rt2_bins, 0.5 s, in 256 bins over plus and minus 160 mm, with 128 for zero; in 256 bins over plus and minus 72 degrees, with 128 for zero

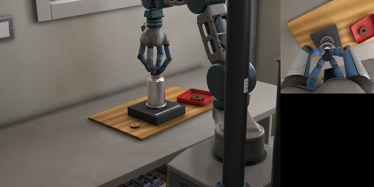R 594 -152 202, 0 0 -100, -87 -49 0, 25, tips 0 -22 156, 22 0 156, 0 22 157, -22 0 156. Base. Camera -704 939 702, 74 -58 -33, -62 -78 -3

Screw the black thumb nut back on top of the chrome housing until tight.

0 128 128 128 128 128 202 183 128 118 129 139 128 130 128 140 130 117 128 130 128 128 128
